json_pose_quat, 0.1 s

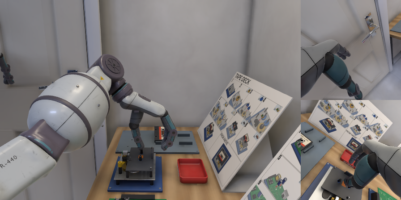R 442 -636 897, -1 -7 -100, 32 -94 7, 49, tips 21 23 153, 30 93 154, 6 93 154. L 411 -63 1054, 0 0 -100, -100 0 0, 119, tips 21 13 152, 30 -130 154, 6 -130 154. Camera -201 -844 1215, 92 30 -26, 31 -95 -1
{"right": {"position": [0.442, -0.636, 0.897], "rotation": [0.035, 0.986, 0.163, -0.012], "gripper": 0.049, "thumb": [0.021, 0.023, 0.153], "index": [0.030, 0.093, 0.154], "middle": [0.006, 0.093, 0.154]}, "left": {"position": [0.411, -0.063, 1.054], "rotation": [0.002, -0.707, 0.707, -0.001], "gripper": 0.119, "thumb": [0.021, 0.013, 0.152], "index": [0.030, -0.130, 0.154], "middle": [0.006, -0.130, 0.154]}}

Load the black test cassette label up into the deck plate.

{"right": {"position": [0.478, -0.631, 0.903], "rotation": [0.028, 0.986, 0.162, 0.003], "gripper": 0.070, "thumb": [0.021, 0.011, 0.153], "index": [0.030, 0.104, 0.154], "middle": [0.006, 0.104, 0.154]}, "left": {"position": [0.412, -0.063, 1.054]}}
